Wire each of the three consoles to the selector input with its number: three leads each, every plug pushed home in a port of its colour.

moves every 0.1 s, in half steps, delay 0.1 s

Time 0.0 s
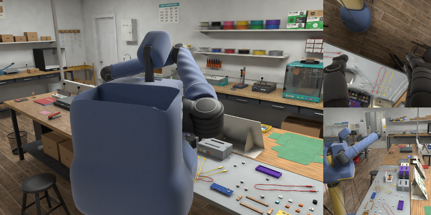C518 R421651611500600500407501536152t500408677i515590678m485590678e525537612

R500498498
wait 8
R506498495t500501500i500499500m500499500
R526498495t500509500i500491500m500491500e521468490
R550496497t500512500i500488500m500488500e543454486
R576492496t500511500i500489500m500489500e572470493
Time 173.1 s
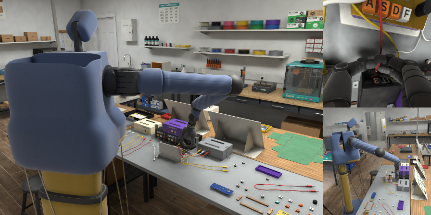C518 R540717681479597515419474553000t500489658i515503656m485514661e592576581

Rt500491501i500516504m500504499
Rt500497501i500512503
Ri500509502
R496496498500502500500i500501500
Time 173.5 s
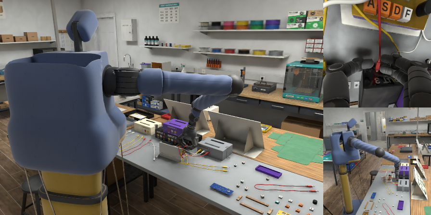C518 R541717681479597515420474554017t500480659i515521661m485518660e592576581

R494496497504516498500i500497499m500499500
R492498497506530495500i500495499
R490500497504524498500
R490500497t500504500i500496500m500496500
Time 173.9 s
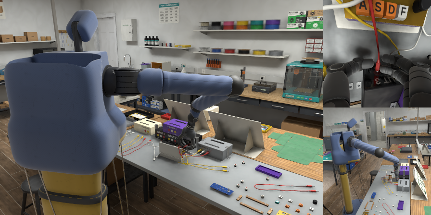C518 R540717681483597520427474564015t500481659i515519660m485518660e592577579

Ri500495500m500495500
Rt500504500i500495500m500495500
Rt500504500i500495500m500495500
Rt500504500i500495500m500501500
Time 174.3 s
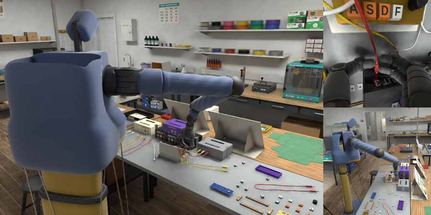C518 R539718681483596521428474565007t500484659i515514660m485514660e592578579

Rt500499500i500495500
Rt500498499i500495500
Rt500505496i500497498m500493497
Rt500513492i500493494m500488494
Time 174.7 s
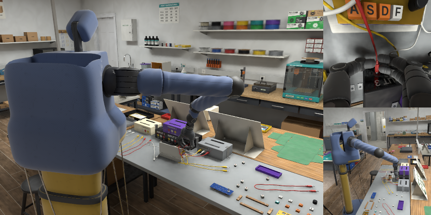C518 R539718681483596521428474565005t500484659i515508660m485515660e592578579

Rt500514492i500493494m500487494
Rt500511494i500494496m500489495
R498494498t500511494i500494497
Ri500493496
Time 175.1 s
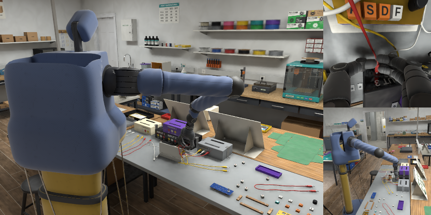C518 R539718681483596521428474565000t500488658i515507658m485513660e592578578

Rt500512493m500487494
Ri500492496
Rt500513492
Ri500492495m500486493
Rt500514491i500491495
R498496500m500485493
R498498500t500515490i500491494
R500498502i500491494e499494508
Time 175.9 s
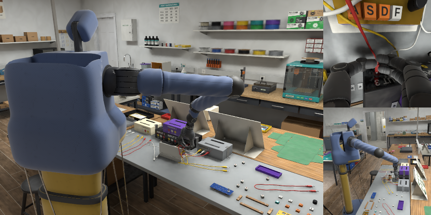C518 R539717681483596521428474565000t500488658i515506659m485513660e592578579

R502498504t500517489i500489493m500483491e499494508
R503496506e498502504
R505496508
R507498509
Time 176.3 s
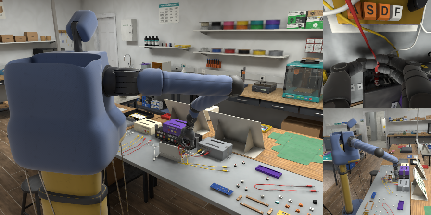C518 R539718681483596520428474565000t500488659i515506659m485513660e592577579

R509498509
R509496509
hold
R502496502
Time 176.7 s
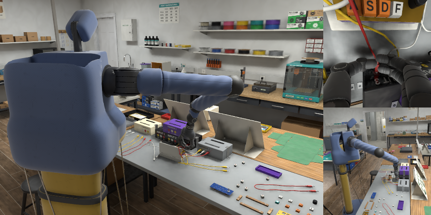C518 R540718682483596520428474565000t500488659i515506659m485513660e592577580

R498496498
R496496496
hold
R495496494
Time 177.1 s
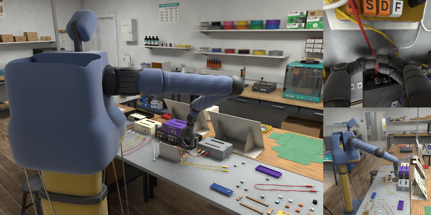C518 R540718682483596521428474565000t500488659i515506659m485513660e592577579

hold
R496498496
hold
hold
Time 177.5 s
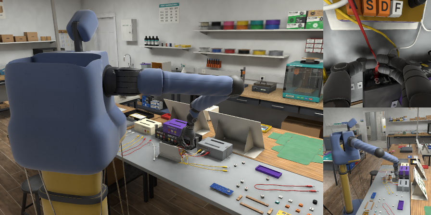C518 R540718682483596521428474565000t500488659i515506659m485513661e592577579

Rt500511492i500495496m500488494
Rt500501497i500504499m500498497
Rt500493500i500511501m500504499
Rt500492500i500512501m500505499
Rt500492501m500505501
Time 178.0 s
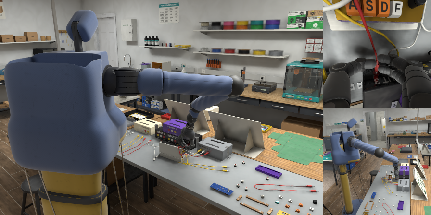C518 R539718682483596521428474565009t500483658i515514659m485515659e592577579

Rt500497500i500504501m500503501
hold
R498494496t500501500
R495480490500500498500
R490466483496500496500
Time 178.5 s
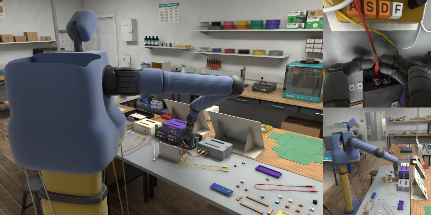C518 R539717681483596520428474565015t500480658i515518660m485518660e592576578

R471458471485500487500
R456458464476500480500
R453462469474498479500e478478583
R461470474476498482500
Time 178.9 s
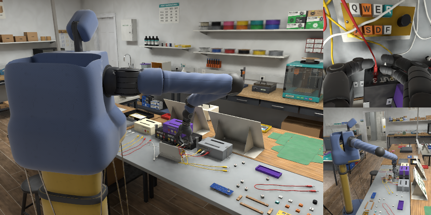C518 R533709674493599509426489567015t500481659i515518660m485518660e590573588

R478482484485500487500
R493492493
hold
R498498498498500500500
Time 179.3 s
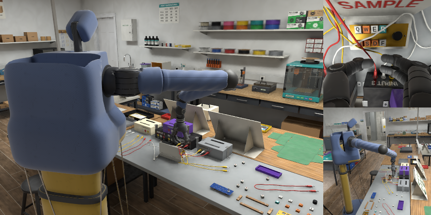C518 R530706672500600501426499567015t500481659i515518660m485518660e588571594

hold
R494494501t500504500i500496500m500496500
R486480501t500505500i500495500m500495500
R473468507500498500500i500495500m500495500
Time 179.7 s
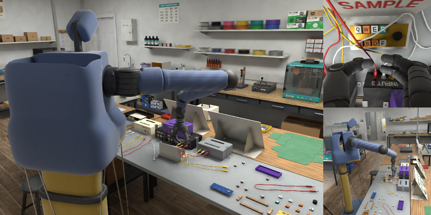C518 R530706672500600500426500567012t500482659i515517660m485517660e588571595

R443468518500486500500t500504500i500495500m500495500
R414476527500470500500t500503500i500495500m500495500
R403488532500450498500t500504500i500495500m500495500e462496584
R403500534500434498500t500504500i500495500m500495500e458496587
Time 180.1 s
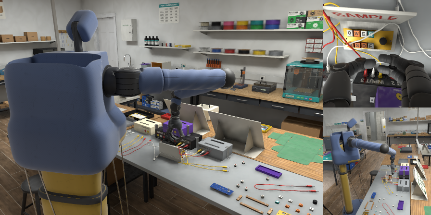C518 R516700676500600501416500554001t500487659i515511660m485511660e582570608

R403506534500428500500t500504500e454504583
R403512530498432500500t500503498i500497498m500497498e452508581
R404520528500452500500t500509494i500492495m500492495e448514580
R410526527500474500500t500513491i500488493m500488493
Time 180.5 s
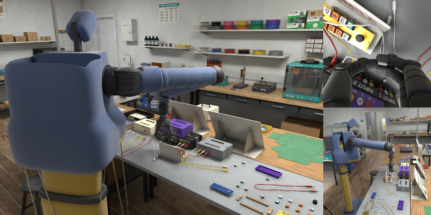C518 R495703684500600500400500506000t500491658i515506660m485506660e570571627

R430526523500488500500t500513492i500489494m500489494
R453522515t500506497i500495498m500495498
R478514504t500501500i500499500m500499500
Rt500498501i500502501m500502501
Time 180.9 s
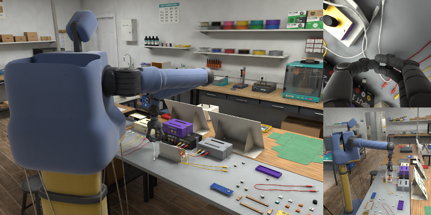C518 R482709688500600499400500498000t500494657i515504658m485504658e563575637

Rt500497501i500503501m500503501
hold
Rt500499500i500501500m500501500
Rt500501500i500499500m500499500
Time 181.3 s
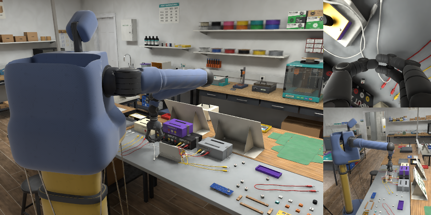C518 R482709688500600500400500498000t500491658i515506660m485506660e563575636

R493504489501500508500t500508496i500494497m500494497
R485514473500500520500t500514491i500488493m500488493
R484522461501500528500t500511493i500491495m500491495
R481528456499500534500t500502499i500498499m500498499
